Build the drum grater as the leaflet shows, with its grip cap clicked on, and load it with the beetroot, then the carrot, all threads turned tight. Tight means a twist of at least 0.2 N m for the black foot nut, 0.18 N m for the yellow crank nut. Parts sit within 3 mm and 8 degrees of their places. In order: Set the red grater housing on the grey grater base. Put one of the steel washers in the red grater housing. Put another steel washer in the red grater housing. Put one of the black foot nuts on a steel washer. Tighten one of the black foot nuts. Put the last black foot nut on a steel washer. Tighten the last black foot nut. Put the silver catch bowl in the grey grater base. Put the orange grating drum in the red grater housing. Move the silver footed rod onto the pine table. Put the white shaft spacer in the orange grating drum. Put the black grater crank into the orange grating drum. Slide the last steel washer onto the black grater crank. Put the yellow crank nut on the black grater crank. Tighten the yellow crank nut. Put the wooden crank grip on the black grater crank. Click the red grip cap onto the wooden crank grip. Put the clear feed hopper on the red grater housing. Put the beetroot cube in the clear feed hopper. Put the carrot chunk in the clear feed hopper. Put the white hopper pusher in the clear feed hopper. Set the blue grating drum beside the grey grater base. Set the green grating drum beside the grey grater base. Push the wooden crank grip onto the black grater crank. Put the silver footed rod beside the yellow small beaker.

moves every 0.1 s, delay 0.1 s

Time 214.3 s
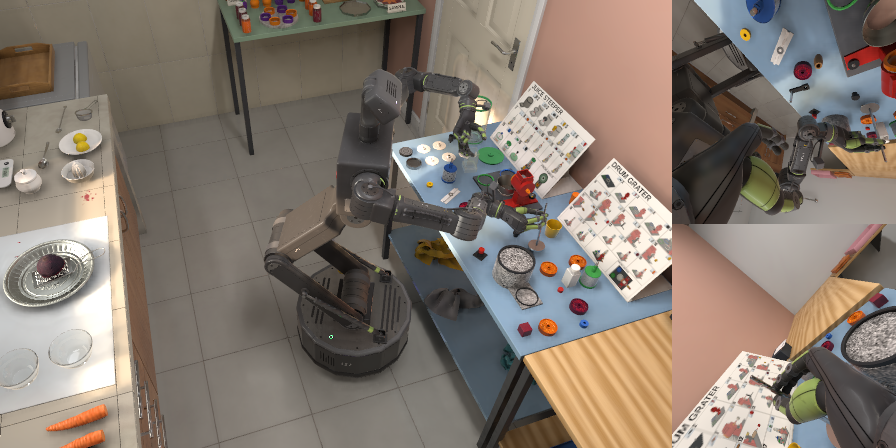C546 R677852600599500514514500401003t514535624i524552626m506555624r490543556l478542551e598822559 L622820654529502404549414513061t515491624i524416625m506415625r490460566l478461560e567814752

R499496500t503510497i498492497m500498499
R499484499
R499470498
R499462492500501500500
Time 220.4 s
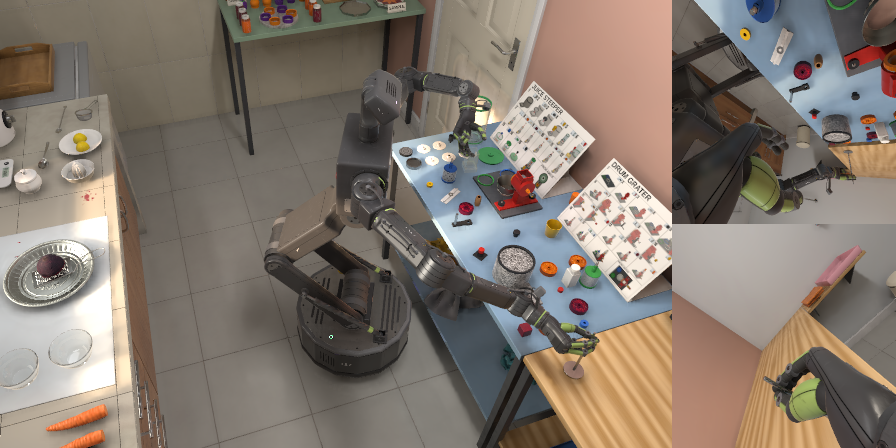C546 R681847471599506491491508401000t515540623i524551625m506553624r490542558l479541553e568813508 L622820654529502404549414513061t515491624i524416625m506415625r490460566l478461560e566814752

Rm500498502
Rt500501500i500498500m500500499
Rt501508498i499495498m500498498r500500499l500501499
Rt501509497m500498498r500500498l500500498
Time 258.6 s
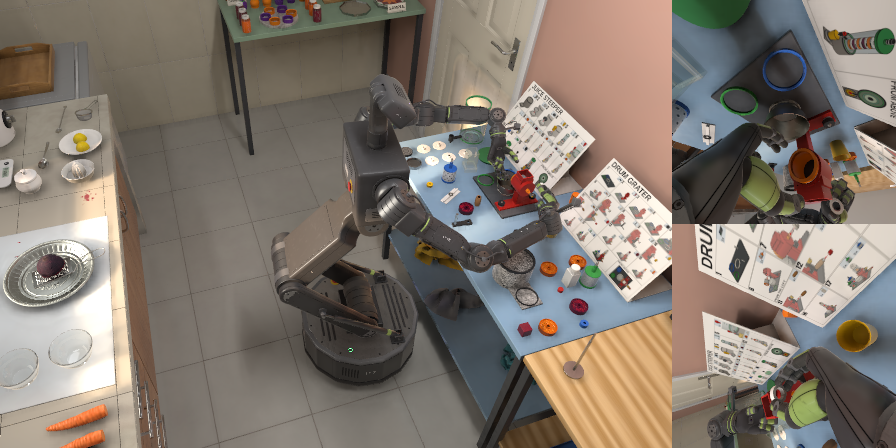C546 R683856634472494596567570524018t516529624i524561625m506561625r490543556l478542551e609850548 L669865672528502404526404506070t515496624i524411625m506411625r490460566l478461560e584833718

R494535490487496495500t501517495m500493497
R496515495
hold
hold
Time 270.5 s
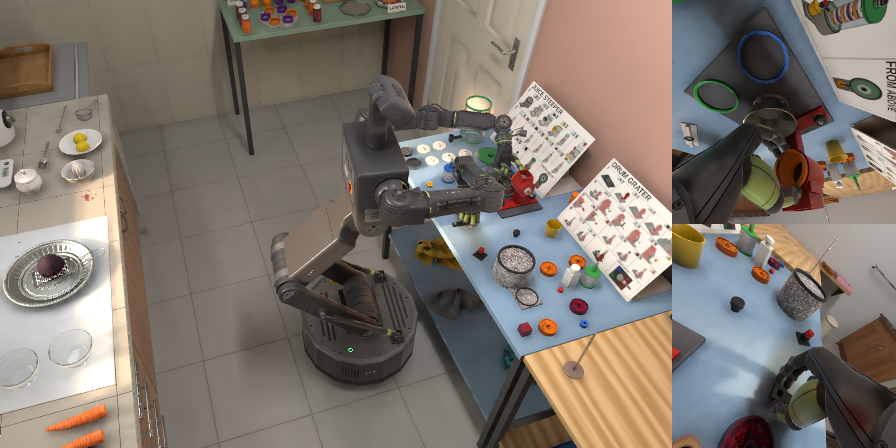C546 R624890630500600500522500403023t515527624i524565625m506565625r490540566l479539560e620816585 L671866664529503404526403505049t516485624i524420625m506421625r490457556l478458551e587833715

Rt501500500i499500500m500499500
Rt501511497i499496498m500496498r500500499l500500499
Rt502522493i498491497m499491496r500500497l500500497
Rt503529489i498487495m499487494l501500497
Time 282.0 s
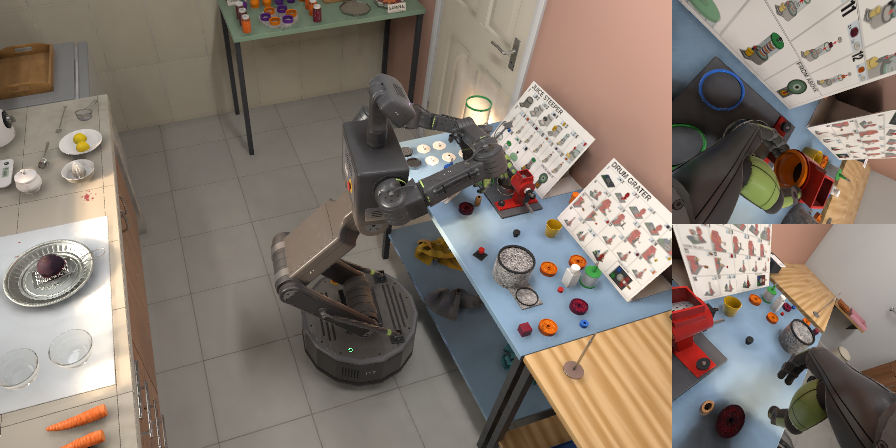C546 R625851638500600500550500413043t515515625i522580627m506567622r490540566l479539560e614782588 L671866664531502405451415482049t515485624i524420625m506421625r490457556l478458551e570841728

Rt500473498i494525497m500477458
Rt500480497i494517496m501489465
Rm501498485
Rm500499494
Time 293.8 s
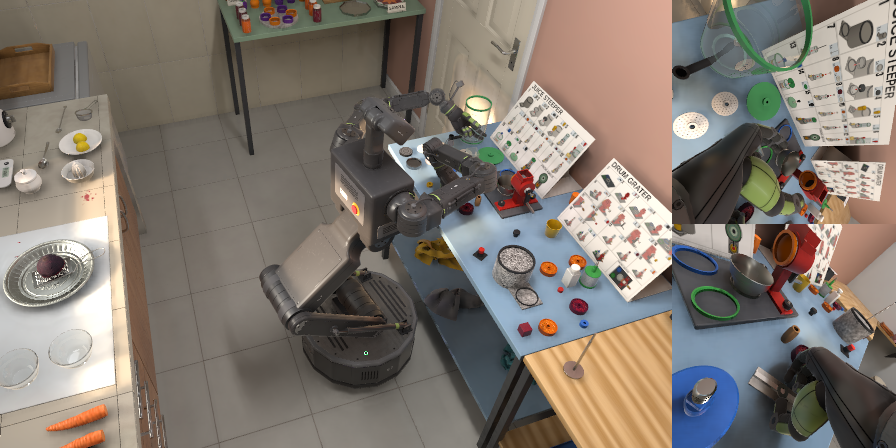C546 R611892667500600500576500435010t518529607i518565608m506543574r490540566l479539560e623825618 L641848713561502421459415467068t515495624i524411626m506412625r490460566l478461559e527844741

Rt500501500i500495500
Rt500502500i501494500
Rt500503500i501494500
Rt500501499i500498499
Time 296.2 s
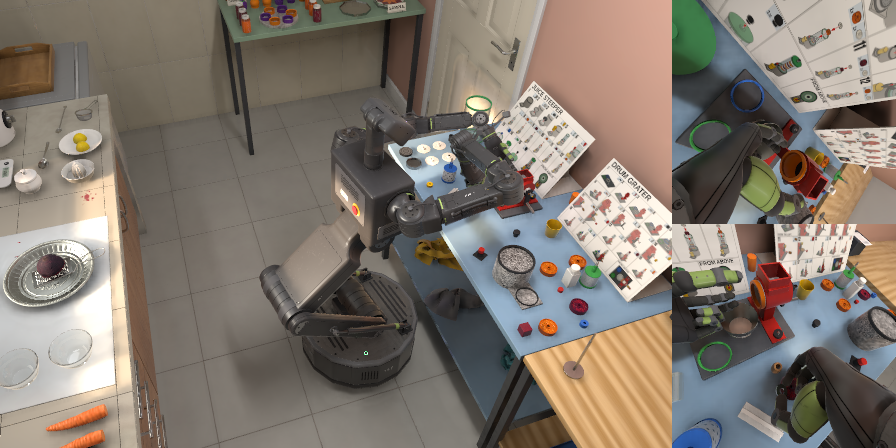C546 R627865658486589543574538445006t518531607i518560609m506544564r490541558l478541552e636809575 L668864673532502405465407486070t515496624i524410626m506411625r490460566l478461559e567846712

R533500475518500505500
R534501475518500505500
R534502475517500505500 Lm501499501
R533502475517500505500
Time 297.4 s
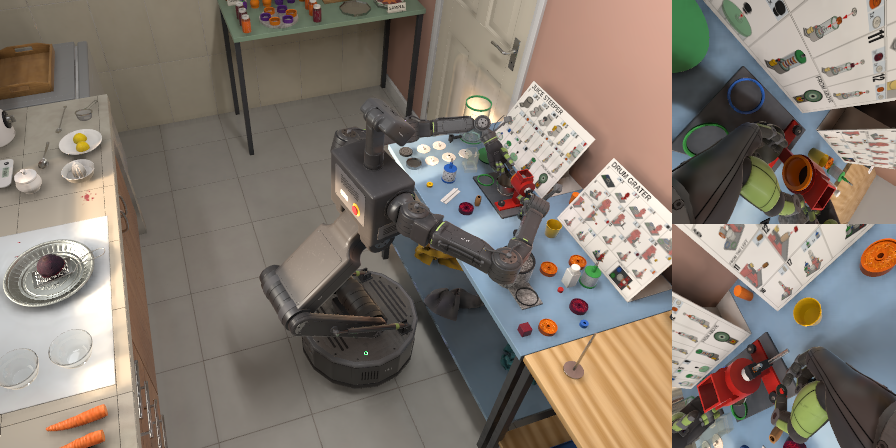C546 R672865629470526592559581496006t518531607i518560609m506544564r490541558l478541552e623834525 L669864673532503405465407485070t515496624i524410626m506411625r490460566l478461559e567846712

R522502513518500504500
R515502526516500504500
R507501521510500503500
R501499508
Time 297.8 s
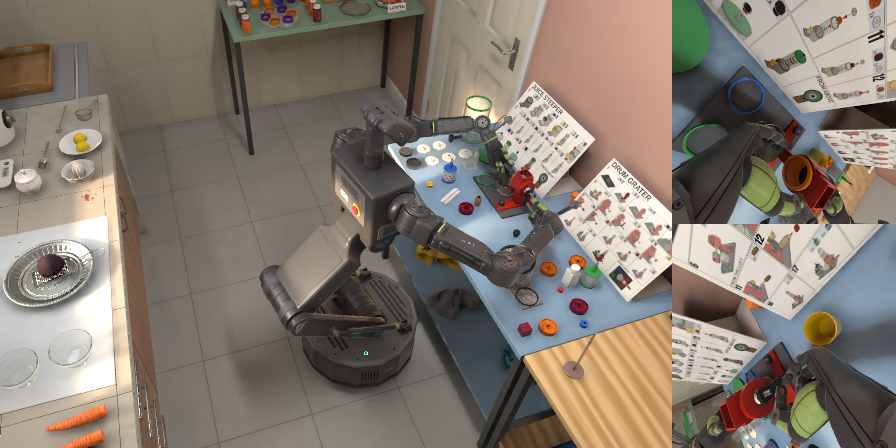C546 R681866635469501595554583516006t518531607i518560609m506544564r490541558l478541552e627841532 L669865673532503405465407485070t515496624i524410626m506411625r490460566l478461559e567846712

Re501498501
hold
hold
hold
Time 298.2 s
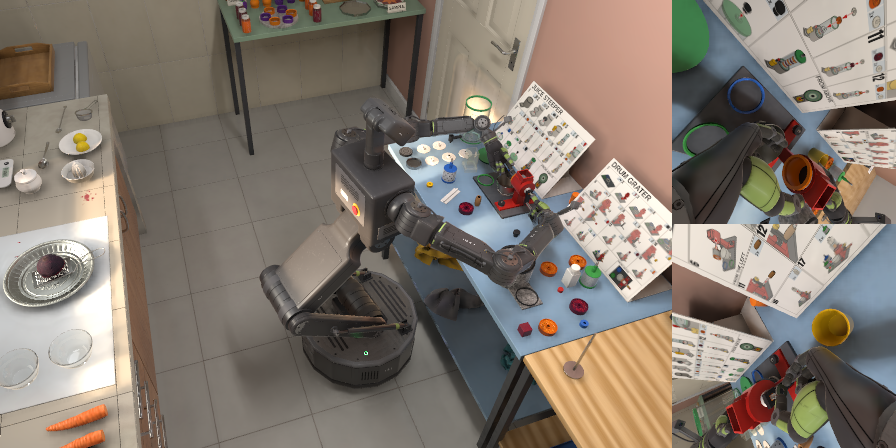C546 R681866636469500595553583517006t518531607i518560609m506544564r490541558l478541552e627840532 L669864672532503405465407485070t515496624i524410626m506411625r490460566l478461559e567846712

hold
R498498501 L498499501
R498497503
L498499502
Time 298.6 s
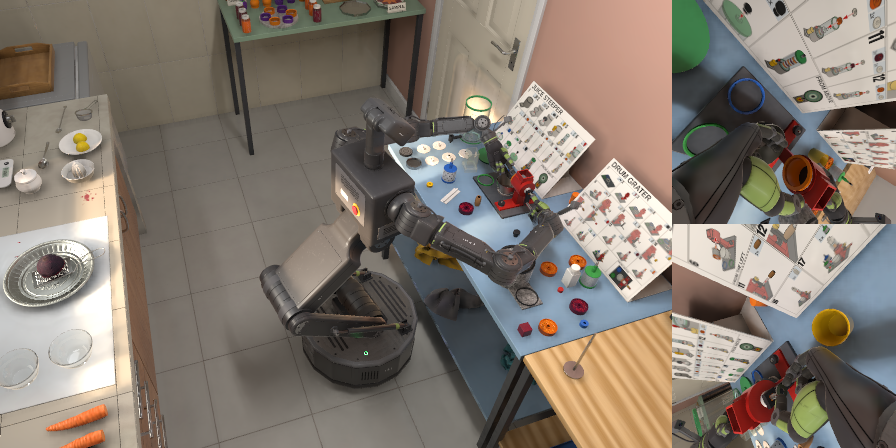C546 R681866636469500595553583517006t518531607i518560609m506544564r490541558l478541552e627840532 L669865673532503405465407485070t515496624i524410626m506411625r490460566l478461559e567846712

hold
hold
R498499500
L499499498t500498500m500501500
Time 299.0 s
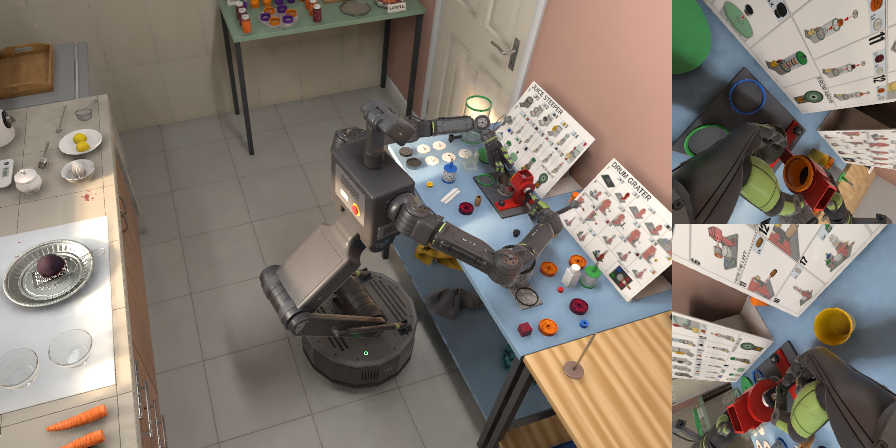C546 R681865637469500595553583517006t518531607i518560609m506544564r490541558l478541552e627840532 L669865673532503405465407485070t515496624i524410626m506411625r490460566l478461559e567846712

L500499493500501500500t500490500i500503500m500504500r500500499l501500499
L501500488t501480499i500509500m500509499r500500497l501499498
L502501486t500501500i500502500m500501500r500500499l501500500
L503501486499501500500t500507500r500500502l500500501
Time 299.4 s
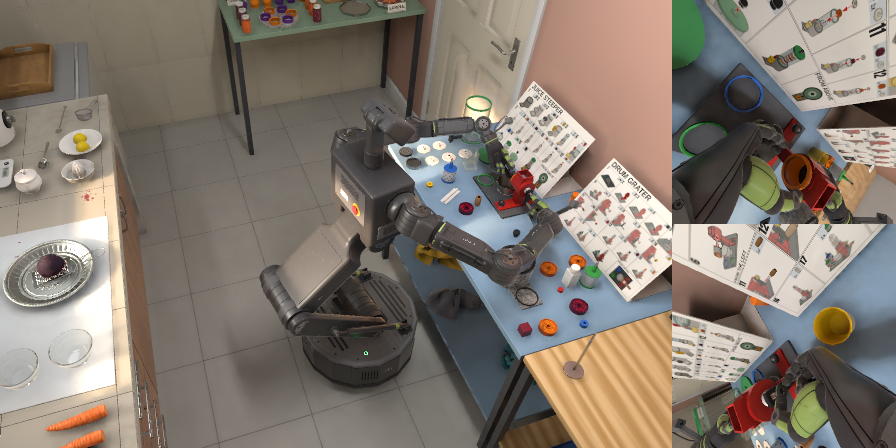C546 R680865637469500595553583517006t518531607i518560609m506544564r490541558l478541552e627840532 L669865670531503405465407486051t515483624i524416626m506417625r490460564l479461558e568847710

L503501487r500500502
L502500488
hold
hold
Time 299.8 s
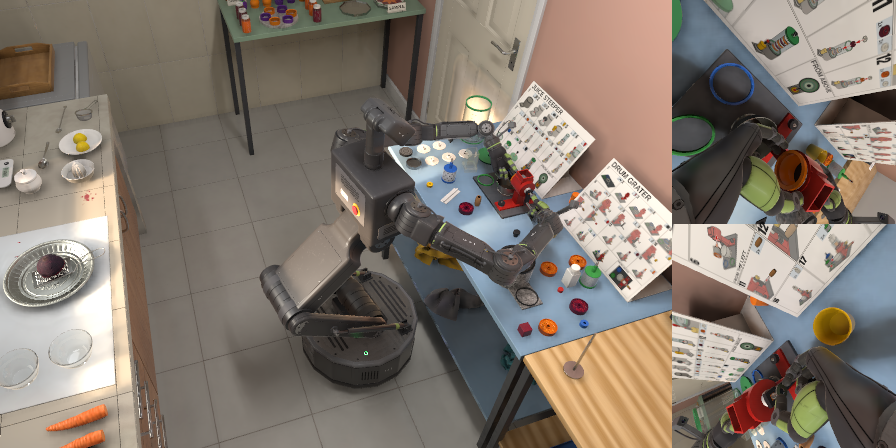C546 R680865637469500595553583517006t518531607i518560609m506544564r490541558l478541552e627840532 L671866664530502405465407487064t515493624i524413626m506413625r490460566l479461559e570847707

hold
Lt500494500i500504500m500505500
hold
Lt500494500i500504500m500505500
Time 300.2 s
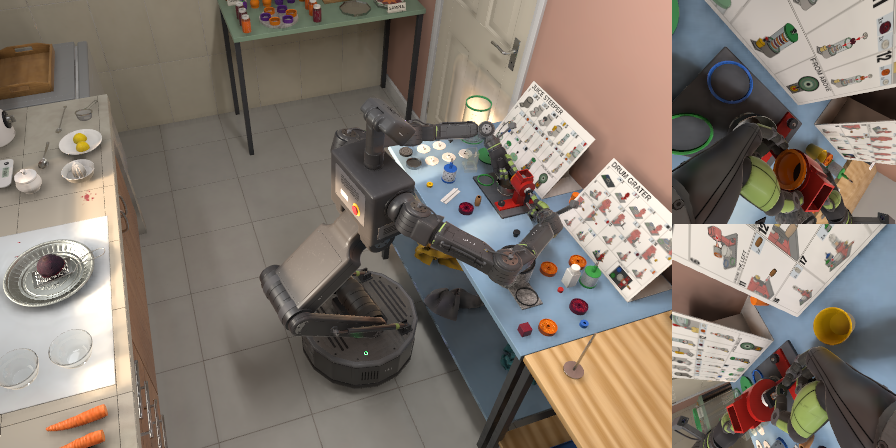C546 R680865637469500595553583517006t518531607i518560609m506544564r490541558l478541552e627840532 L671866664530502405465407487057t515489624i524416626m506417625r490460566l479461559e570847707

Lt500495500i500504500m500505500
Lt500501500i500505500m501500500
Lm500499500
Lt500491499m500504499
Lt502476497i499509499m499511498r500500497l500500498
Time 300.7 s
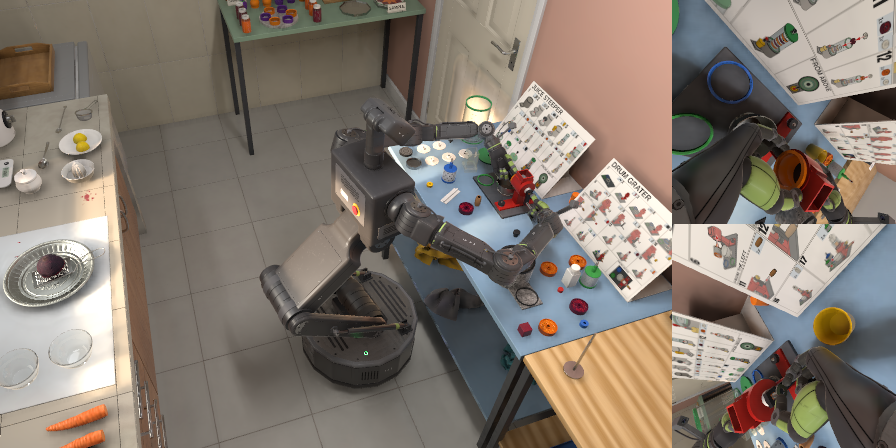C546 R680865637469500595553583517006t518531607i518560609m506544564r490541558l478541552e627840532 L671866664530502405465407487055t515489624i524420626m506418625r490460566l479461559e570847707

Lt503465492i498517497m499517496
Lt503465491i498518496m500518495r500500497l501500497
Lt502464490i499520496m500520495r500500497
Lm500519495r500500497l501499498
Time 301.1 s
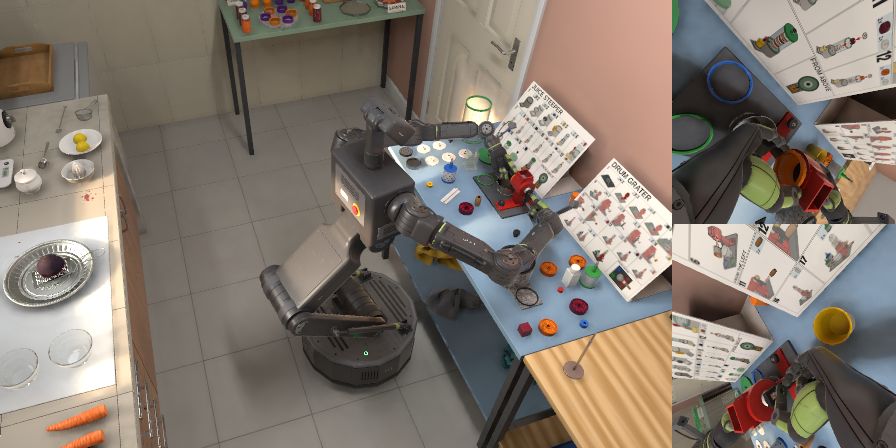C546 R680865637469500595553583517006t518531607i518560609m506544564r490541558l478541552e627840532 L671866664530502405465407487050t515485624i523421625m506420625r490460563l479461557e570847707

Lr500500497l500500498
Lr500500497l500500498
hold
Lt503464490r500499498l500499498
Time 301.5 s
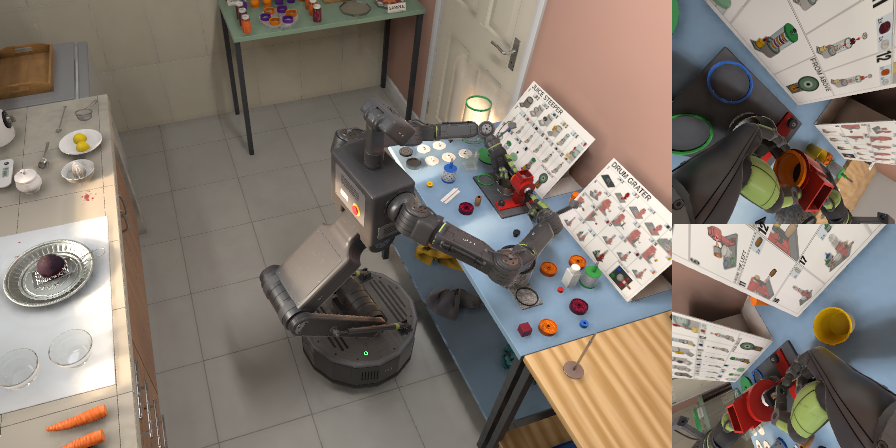C546 R680865637469500595553583517006t518531607i518560609m506544564r490541558l478541552e627840532 L671866664530502405465407487050t515485625i525421625m506420625r491460558l479460553e570847707

L499499499
hold
Lr499499498l500499499
L499499499
hold
Lr500498499l500499499
hold
R498499501501499500500
R496500504
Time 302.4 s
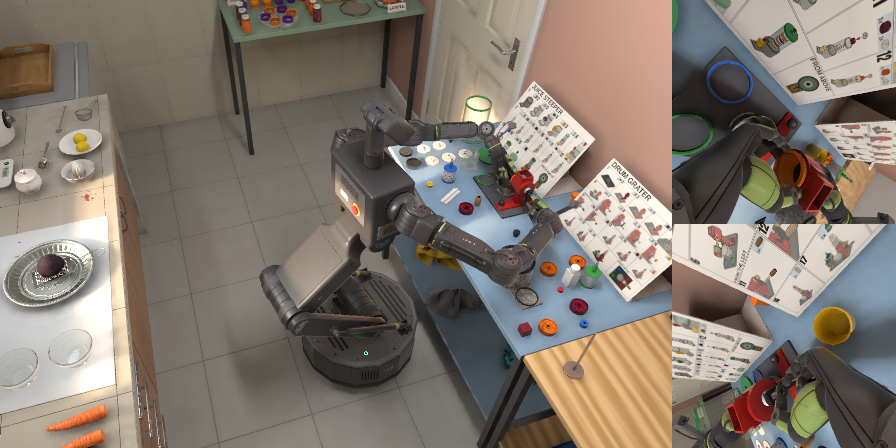C546 R680865637469500595553583518006t518531607i518560609m506544564r490541558l478541552e627841532 L671866664530502405465407487050t515485625i525421625m506420625r490457556l478458551e570847707

R495501506501498500500
R496500506
R497499505
R497498504
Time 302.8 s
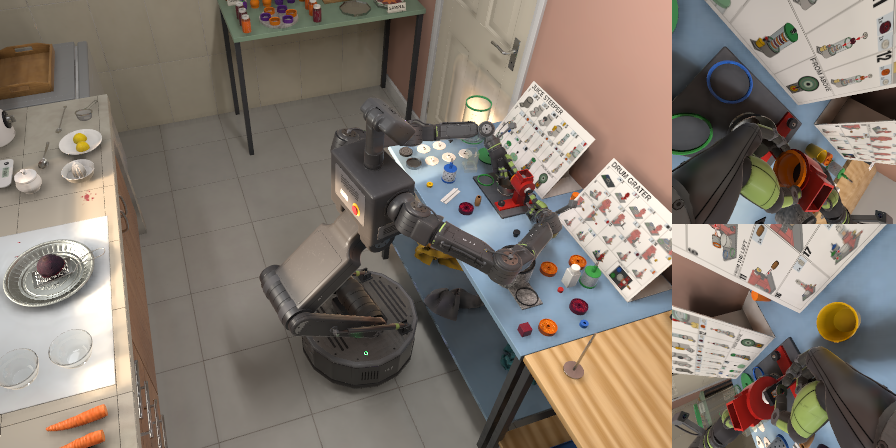C546 R679866639467498594553583520006t518531607i518560609m506544564r490541558l478541552e627841533 L671866664530502405465407487050t515485625i525421625m506420625r490457556l478458551e570847707

R498498503t499504498i502493496r500501500
hold
hold
hold
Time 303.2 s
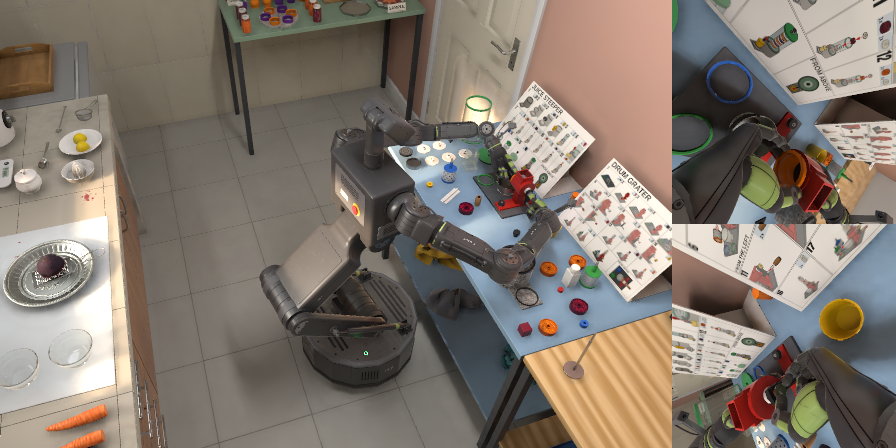C546 R679866640467499594553583520005t517531607i519559608m506544564r490542558l478541552e628841533 L671866664530502405465407487050t515485625i525421625m506420625r490457556l478458551e570847707

hold
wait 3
R497498504
R496498509
R496498510
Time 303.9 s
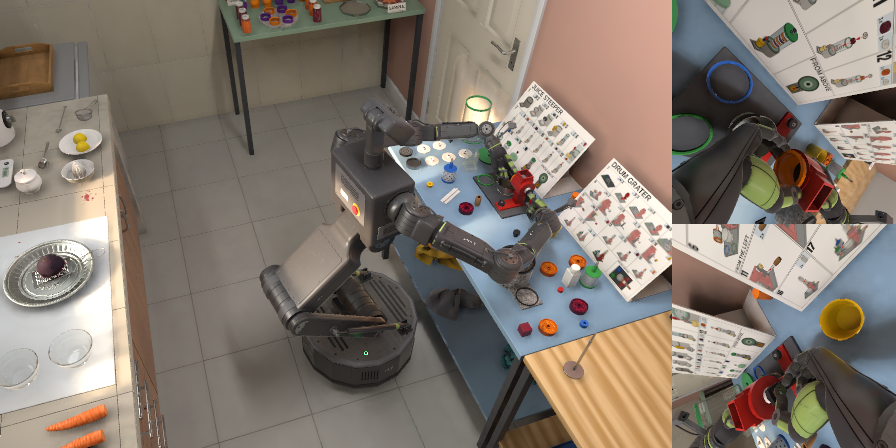C546 R678866641467498594553583520005t517531607i519559608m506544564r490542558l478541552e628841534 L671866664530502405465407487050t515485625i525421625m506420625r490457556l478458551e570847707

R497498507
hold
hold
hold
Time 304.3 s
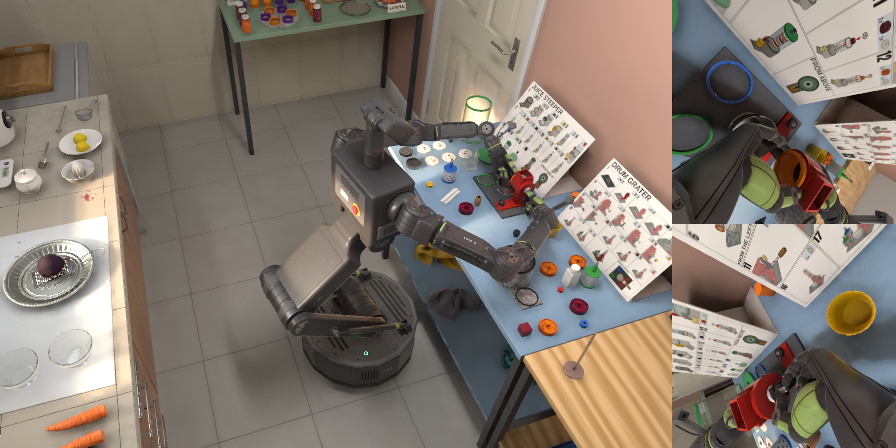C546 R678866643467498594553583520005t517531607i519559608m506544564r490542558l478541552e628841535 L671866664530502405465407487050t515485625i525421625m506420625r490457556l478458551e570847707

hold
Rt500502499i500497499
Rt501500500i500499500
Rt500498500i500502500 Lt504464489i497519496
Rt500495501i500505500
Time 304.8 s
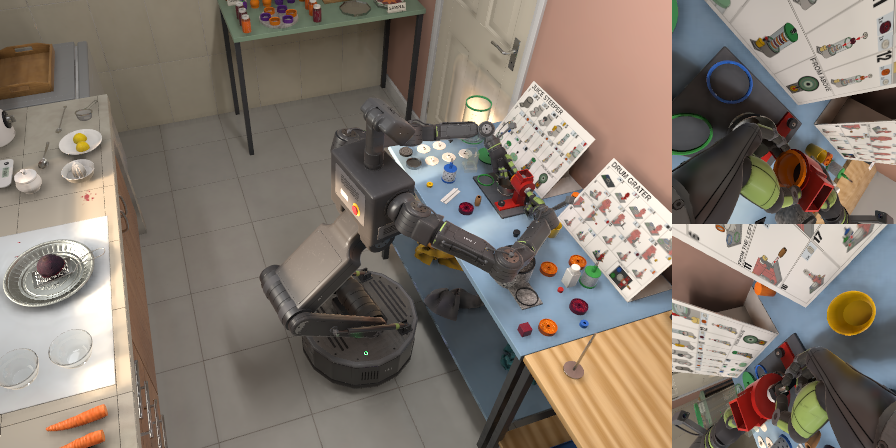C546 R678866643467498594553583520006t517531607i519560609m506544564r490542558l478541552e628841535 L671866664530502405465407487050t515485625i525421625m506420625r490457556l478458551e570847707

Rt499492500i499511499m500500503r500500502l500500502
Rt500495499i499509499m500499506r500500503
Ri499505499m500499507r500499504l500498505
Rm500500506r500500504l500499503
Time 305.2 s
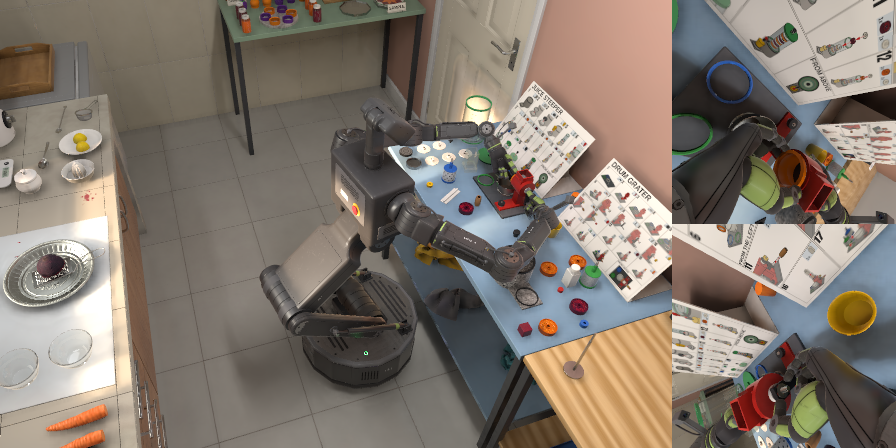C546 R678866643467498594553583520017t517524607i518570608m506543568r490542560l478541554e628841535 L671866664530502405465407487050t516485624i524421625m506420625r490457556l478458551e570847707

R501498493m500500504r500500502l500500503
R506495480r500500502l501500502
R507494478r500500502
R503496488m500500501
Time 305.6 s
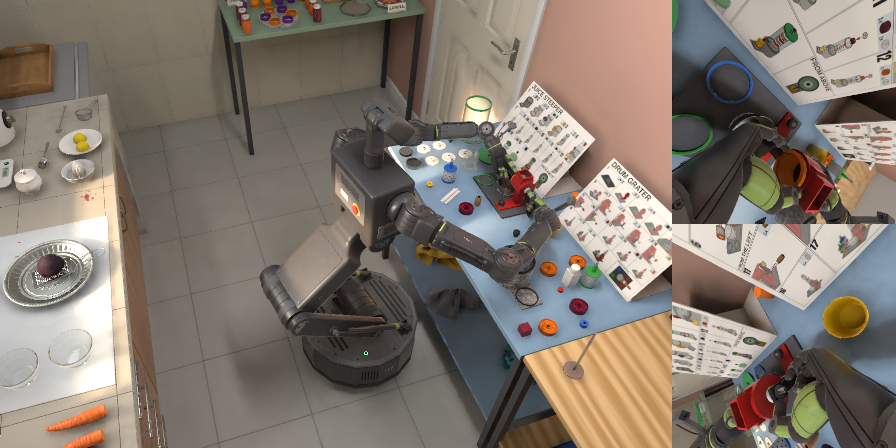C546 R680865638467499594553583520017t517524606i518570608m506543574r490541563l478540558e627841532 L671866664530502405465407487050t516485624i524421625m506420625r490457556l478458551e570847707

Rr500499501l500500501
R499499500r500499501
hold
R499491500r500499501
R499477500
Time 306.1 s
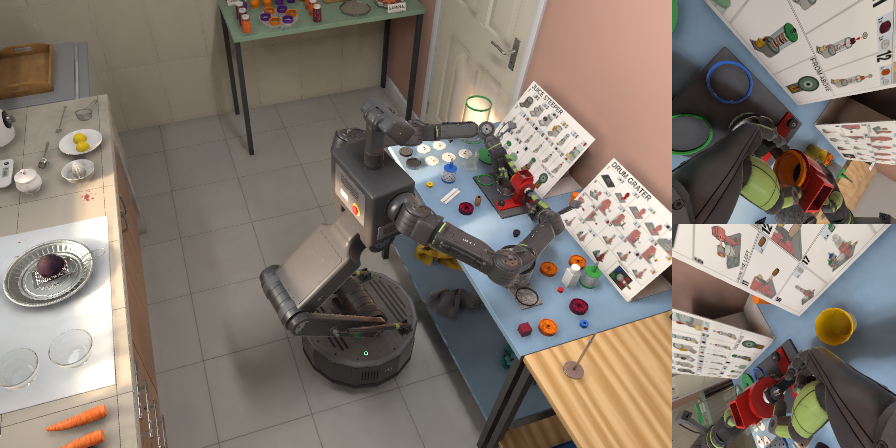C546 R680864636467498594553583520017t517524606i518570608m506543574r490541565l478540559e627841532 L671866664530502405465407487050t516485624i524421625m506420625r490457556l478458551e570847707

R499474500
R499485500 Lt502464490
hold
hold
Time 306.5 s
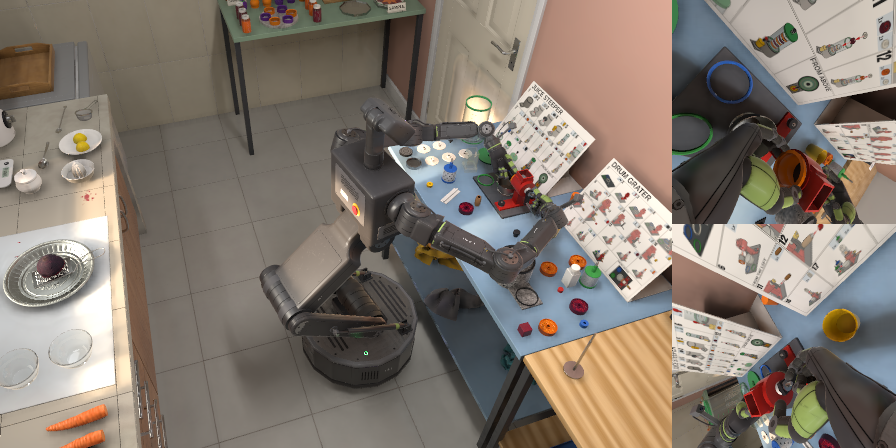C546 R680857636467499594553583520017t517524606i518570608m506543574r490540566l479540559e627838531 L671866664530502405465407487050t516485624i524421625m506420625r490457556l478458551e570847707

hold
hold
R498500501
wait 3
Rt500500501i499501502m500500501
Rt501495509i499508511m499501512
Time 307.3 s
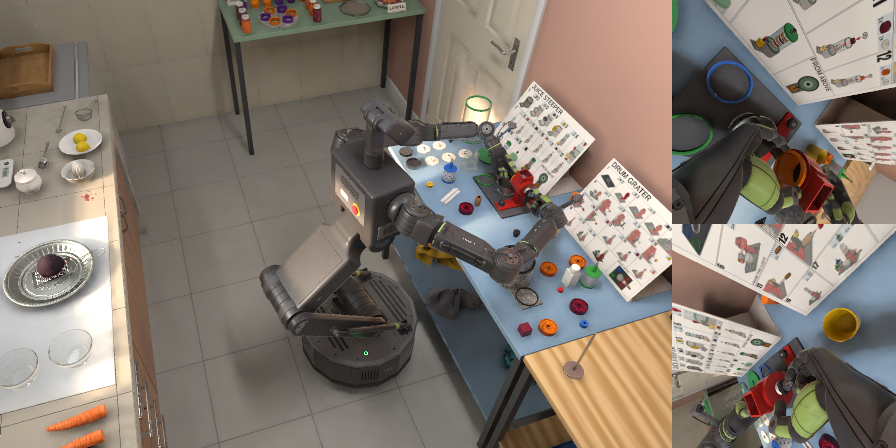C546 R680857636467498594553583520018t517524607i517570608m506543575r490540566l479540559e627838532 L671866664530502405465407487050t516485624i524421625m506420625r490457556l478458551e570847707

Rt500482516i501521517m498515534
Rt500471515i505530513m499537546
Rt498471507i505523505m501557536
Rt499482501i505510500m502547516 Lt501464490i498519497m500518496
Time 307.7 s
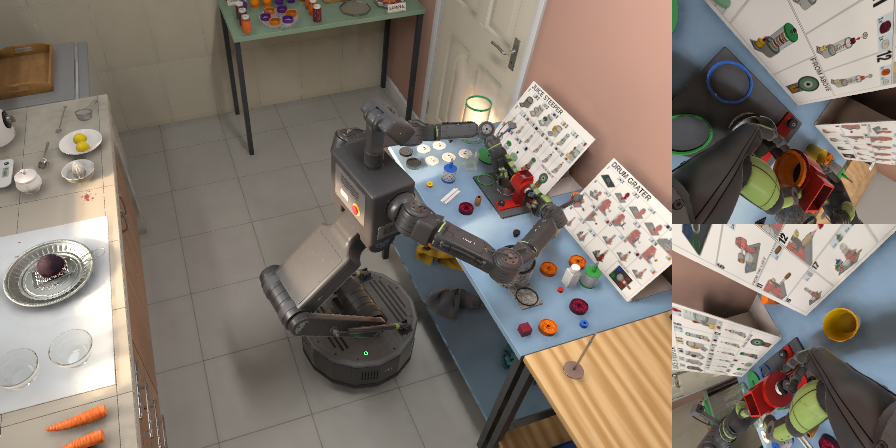C546 R680857636467498594553583520076t517496624i521601625m505574622r490540566l479540559e627838531 L671866664530502405465407487050t516486624i524421625m506421625r490457556l478458551e570847707

Rt498492499i503505499m502534503
Rt499497499m500512499
hold
hold
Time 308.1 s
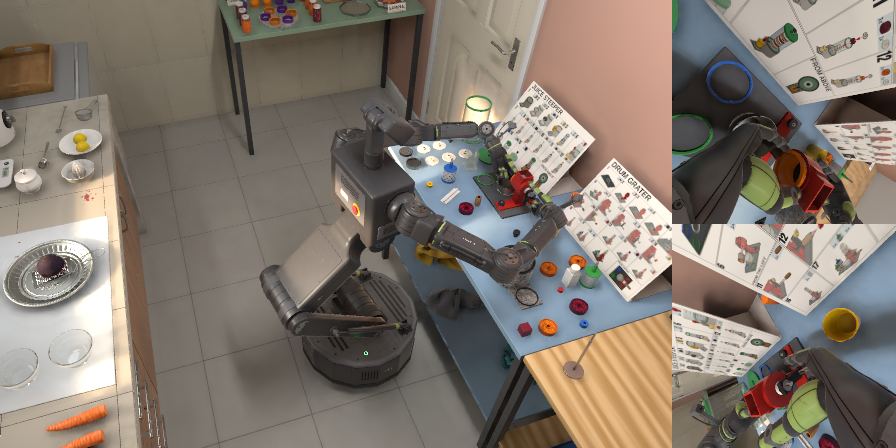C546 R680857636467499594553583520096t515488623i523606624m506607625r490540566l479540559e627838532 L671866664530502405465407487050t515485624i524421625m506420625r490457556l478458551e570847707

Rm500499500
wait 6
R486490484500498498500t500508502i500495501m500495500
R474483471499496495500t500518502i500488501m500488500
R470484479497493490500i500486501m500488500e485487476
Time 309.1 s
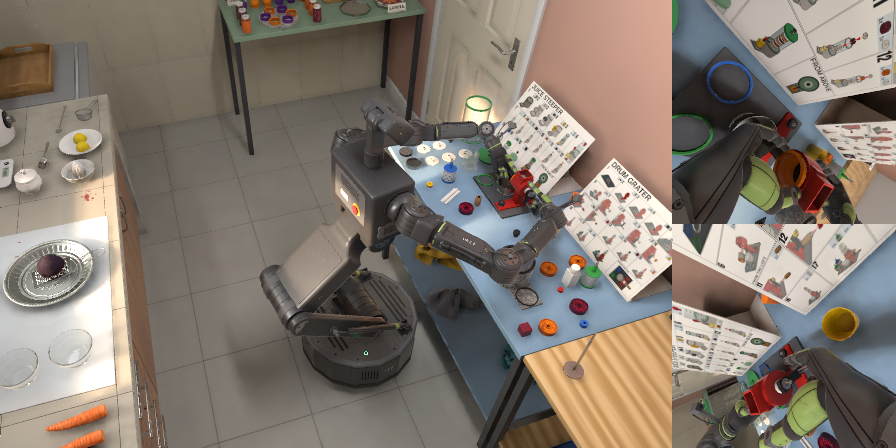C546 R677855632465499594554582520096t516492624i523603625m506603625r490540566l479540559e623837525 L671866664530502405465407487050t514485624i524421626m506420625r490457556l478458551e570847707

R471490498496489487500t499511500i500488500m500488500
R472494510495487486500t499510500i500488500m500488500
R474496514495488486500t500512500i500489500m500488500
R474496515495488486500t500512500i500488500m500488500
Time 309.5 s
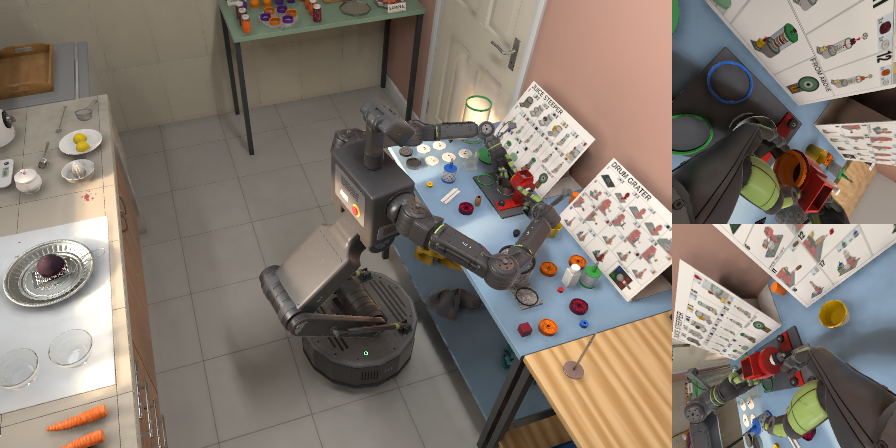C546 R664852630453513587565572525061t515510625i523585625m506586625r490540566l479540559e622834523 L671866664530502405465407487050t514485624i524421626m506420625r490457556l478458551e570847707

R474496515495488485500t500510500i500489500m500488500
R474496515495488485500t500501500i500498500m500498500
R474497516495488486500t501505498i500497499m500497499r500500497l500500498
R474497516495488486500t500500499i500498500m500499500r500501500l500499501
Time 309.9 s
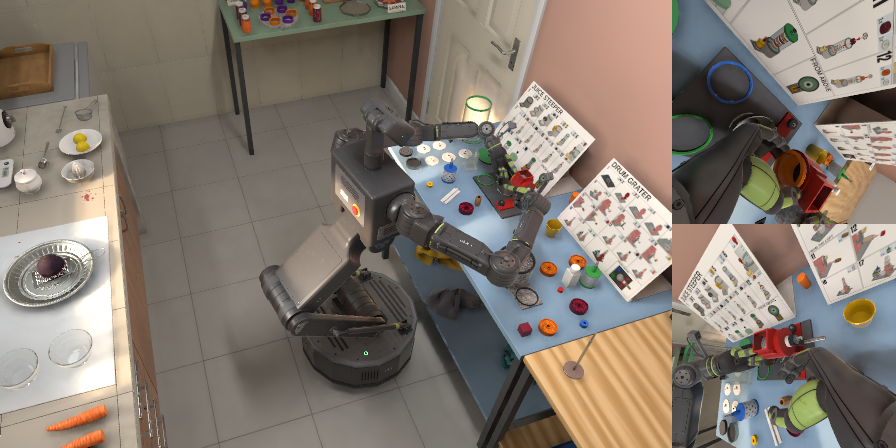C546 R653852636443530576574559533042t515519625i523576626m506576625r490540566l479540559e624832525 L671866664530502405465407487050t514485624i524421626m506420625r490457556l478458551e570847707

R474497515496488486500t500505499i500495499m500496499r500501499l501500500
R474497515496488486500t500500501i500498501m500497501r500500502l501500501
R473496515495488485500t500502500i500499500m500499500r500500501
R473496516495488485500t500498500i500501500m500501500l500500501
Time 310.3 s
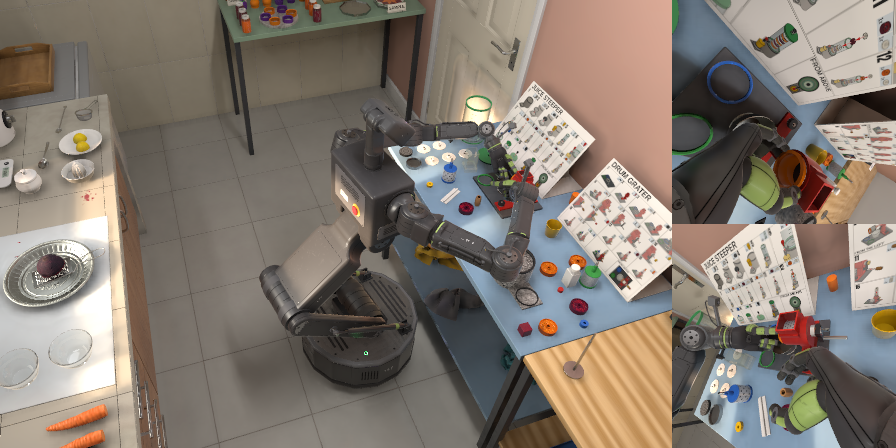C546 R642852642439548563579545543035t515522624i523572625m506573625r490540566l479539559e627831530 L671866664530502405465407487050t514485624i524421626m506420625r490457556l478458551e570847707

R473497516495488486500t500499500m500499500
R473497515495488486500
R473497515495488486500e509489518
R472497515496488486500i500499500
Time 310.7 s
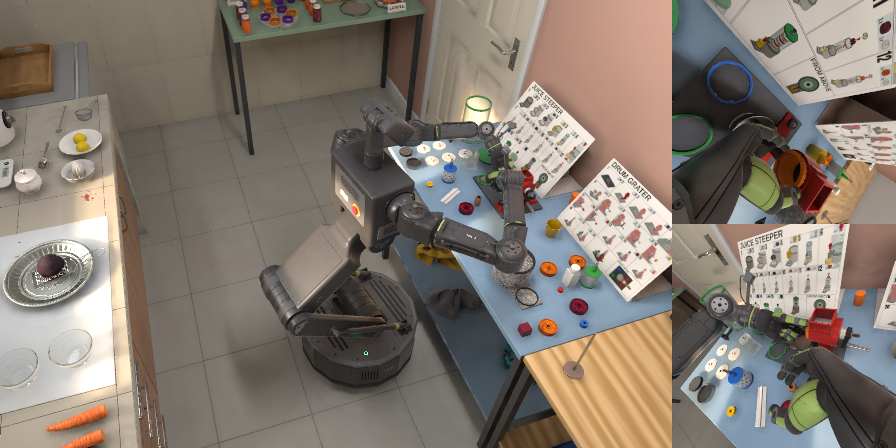C546 R631851648441565548578531554036t515521624i523573625m506572625r490540566l479539560e630828537 L671866664530502405465407487050t514485624i524421626m506420625r490457556l478458551e570847707

R472497516496488486500
R472497516495488485500
R472497515495488485500
R472498515495488486500
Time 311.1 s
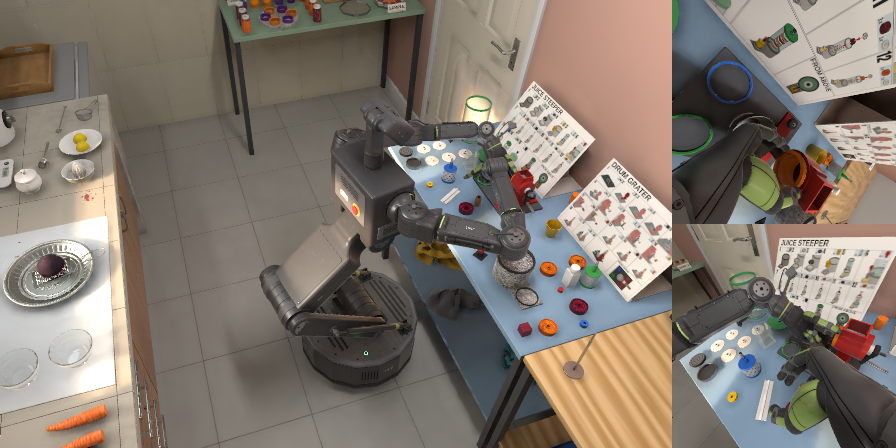C546 R620851654450580533573518566035t515521624i523572625m506572625r490540566l479539560e634823547 L671866664530502405465407487050t514485624i524421626m506420625r490457556l478458551e570847707

R472498515495488486500
R472497515496488486500
R471497515496488486500
R471498515495488486500
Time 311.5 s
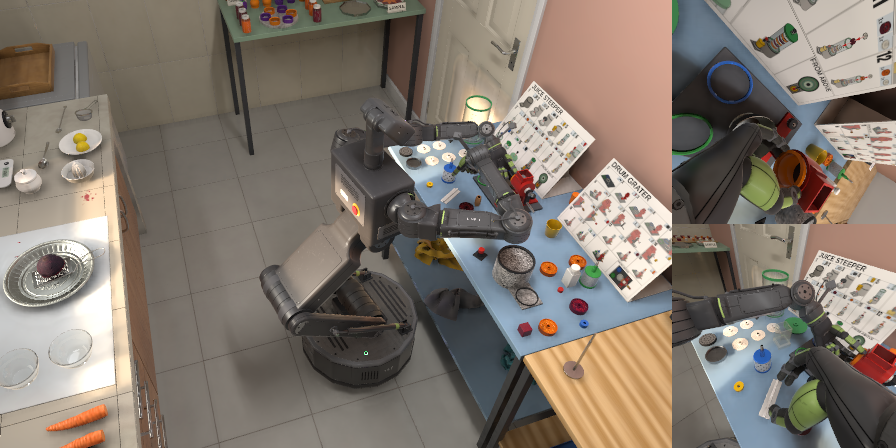C546 R608851660463591519562509578035t515521624i523572625m506572625r490540566l479539560e637817561 L671866664530502405465407487050t514485624i524421626m506420625r490457556l478458551e570847707

R471499515495488485500
R472500516496488485500e497480538 Lt504464490m500519495
R472503517496488486500
R473511519495489486500
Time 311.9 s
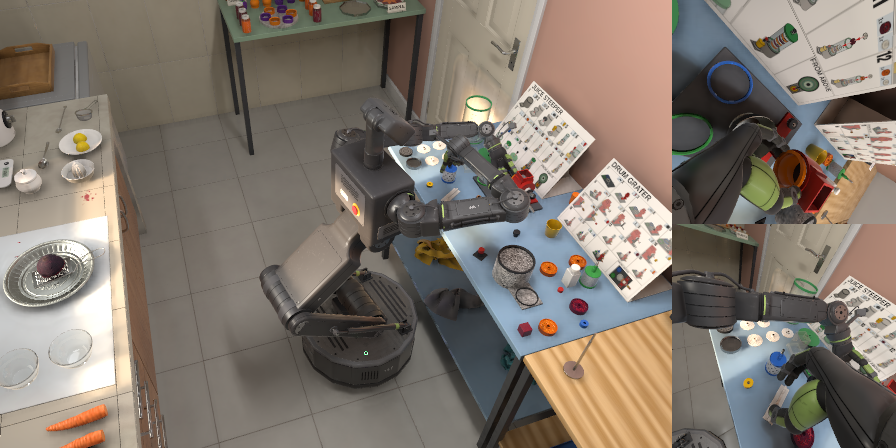C546 R597852666482598508549502587035t515521624i523572625m506572625r490540566l479539560e635809578 L671866664530502405465407487050t515485624i524421626m507420625r490457556l478458551e570847707

R476520521495489486500
R486532523497492490500
R496543524499495494500
R504549522
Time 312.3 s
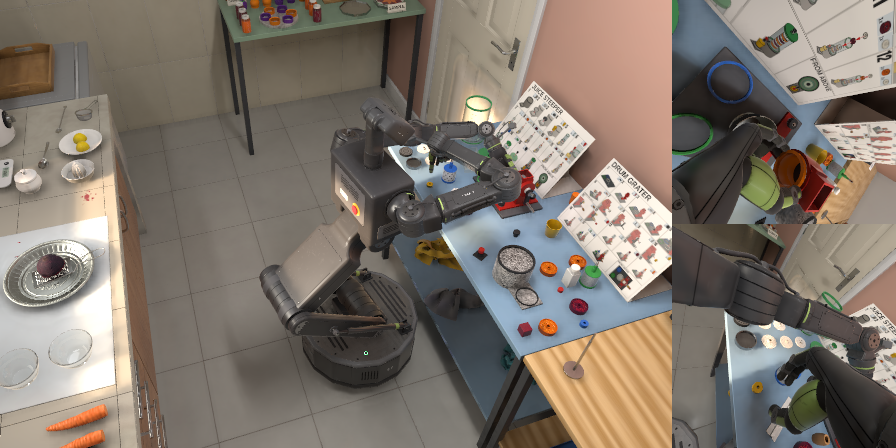C546 R590863675498600500536500593035t515521624i523572625m506572625r490540566l479539560e633812595 L671866664530502405465407487050t515485624i524421626m507420625r490457556l478458551e570847707

R507546519
R505529511500500500500
hold
R500500499
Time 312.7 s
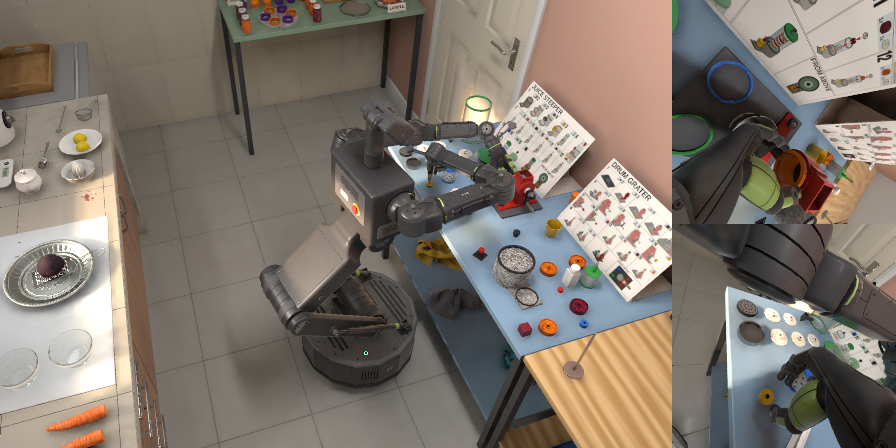C546 R592879682500600500535500594035t515521624i523572625m506572625r490540566l479539560e632820599 L671866664530502405465407487050t515485624i524421626m507420625r490457556l478458551e570847707

R500499499
R500502499
R498514499
R497527499
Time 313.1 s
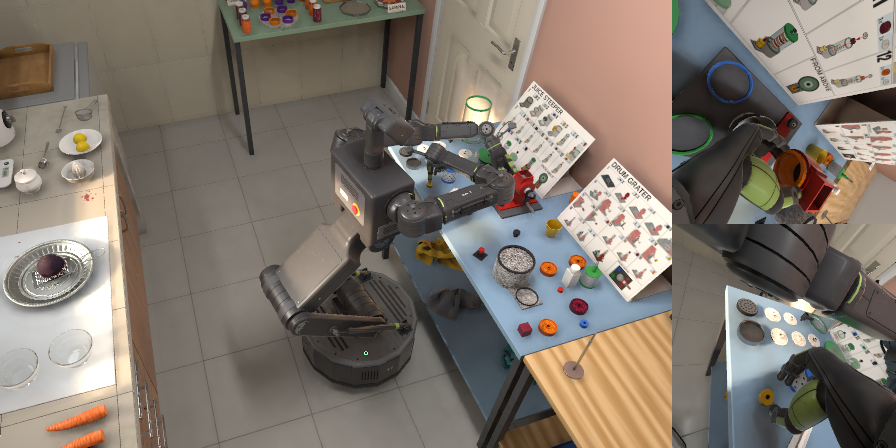C546 R592880682500600500535500594035t515521624i523572625m506572625r490540566l479539560e632821599 L671866664530502405465407487050t515485624i524421626m507420625r490457556l478458551e570847707

R497527499
R499519499
R500509499
hold
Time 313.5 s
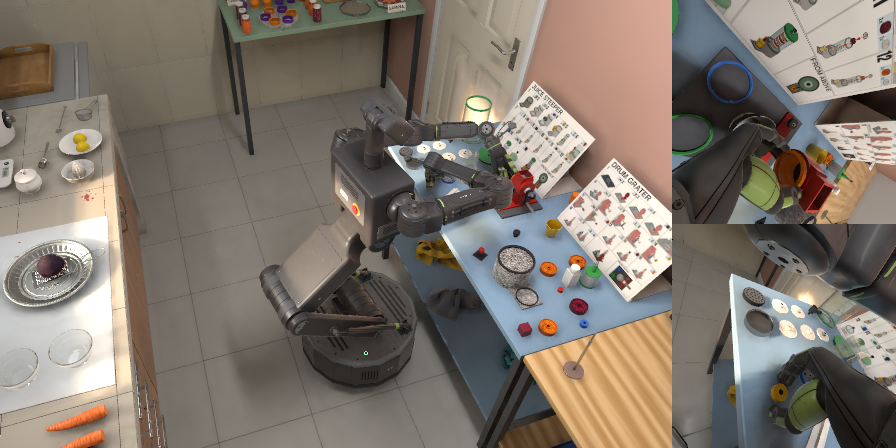C546 R592890682500600500535500594035t515521624i523572625m506572625r490540566l479539560e632827600 L671866664530502405465407487050t515485624i524421626m507420625r490457556l478458551e570847707

R499500499
hold
Rt500504500i500496500m500495500
hold
Rt500504500i500496500
R499500499t500505500i500496500m500495500
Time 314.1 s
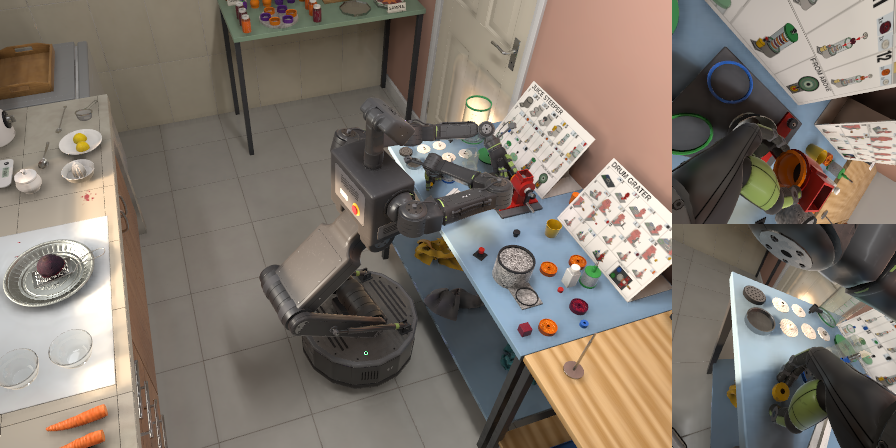C546 R592890682500600500535500594030t515523624i523568625m506567625r490540566l479539560e632827600 L671866664530502405465407487050t515485624i524421626m507420625r490457556l478458551e570847707

Ri500496500m500495500
Rt500505500i500496500m500495500
Rt500506500i500496500m500495500
Rt500506500i500496500m500495500
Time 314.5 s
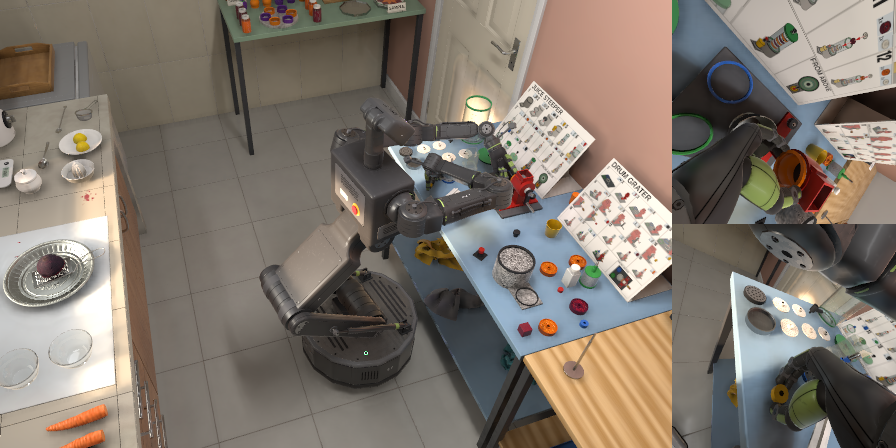C546 R591890682500600500535500594023t515525625i523563625m506562625r490540566l479539560e632827600 L671866664530502405465407487050t515485624i524421626m507420625r490457556l478458551e570847707

Rt500501499i500496500m500500499
Rt500501499i500496500m500501499
Rt501509499i500499500m500497499
Rt501515497i499497498m500493498r500500498l500500498
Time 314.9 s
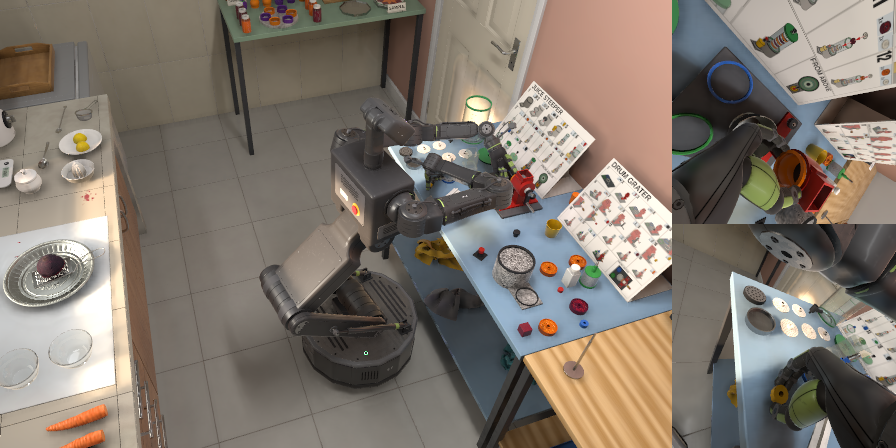C546 R592890682500600500535500594022t515524625i524560626m506562625r490540566l479539560e632827600 L671866664530502405465407487050t515485624i524421626m507420625r490457556l478458551e570847707

Rt502521495i499495498m500491497r500500497
Ri499493497l501500497
Ri499493498r500500497
Rm500491496r500500497l501500497
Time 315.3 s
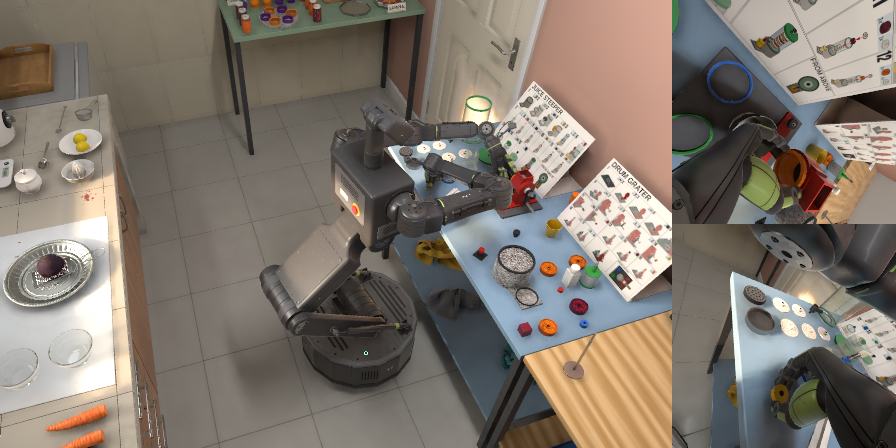C546 R591890682500600500535500594018t515527625i524560625m506561625r490540563l479539557e632827600 L671866664530502405465407487050t515485624i524421626m507420625r490457556l478458551e570847707

hold
Rr500500497l500500498
Rl500500498
Rr499500497l500500498
hold
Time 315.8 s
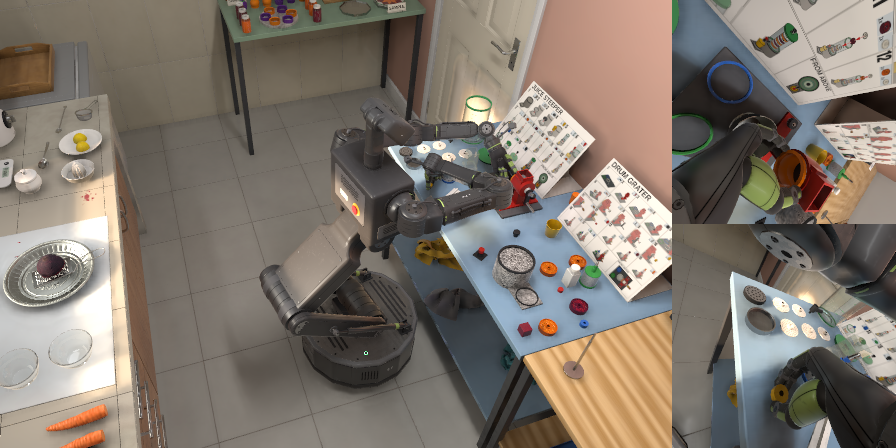C546 R592890682500600500535500594018t515527625i524560625m507561625r490540558l479539553e632827600 L671866664530502405465407487050t515485624i524421626m507420625r490457556l478458551e570847707

Rr500501498l500501498
hold
R500497499500501501500
R502484498501502502500m499490496r499501499l500501499
R505469497501503504500t501516496i499495498m499491497
